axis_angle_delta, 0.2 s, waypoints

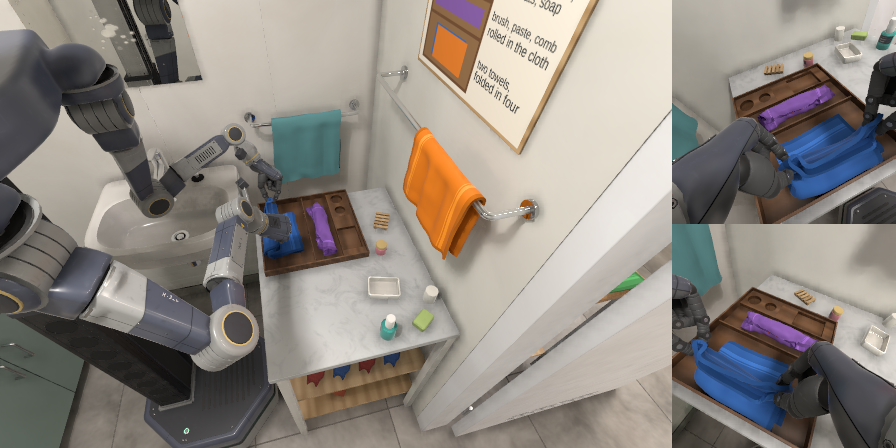R 385 137 108, -18 38 -91, 98 8 -16, 0, tips 13 38 125, 20 52 126, 7 45 63, -10 43 56, -22 42 50. L 387 288 108, -17 -38 -91, -98 7 16, 0, tips 12 -38 123, 17 -56 125, 7 -45 63, -10 -43 56, -22 -42 51. Base. Camera 429 -530 850, 15 66 -74, 97 -23 -1

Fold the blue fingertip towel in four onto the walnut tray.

right position: 0.5 -0.1 -1.5; rotation: -0.09 1.00 0.00 1.9; thumb: 0.3 1.4 -0.5; index: 0.0 -1.5 -0.5; middle: 0.0 0.0 0.0; ring: 0.0 0.0 0.0; little: 0.0 0.0 0.0
left position: 0.6 0.1 -1.6; rotation: 0.10 0.97 0.22 2.2; thumb: 0.4 -0.9 -0.3; index: 0.1 1.0 -0.4; middle: 0.0 0.0 0.1; ring: 0.0 0.0 0.0; little: 0.0 0.0 0.0
base: 0.0 0.0 0.0
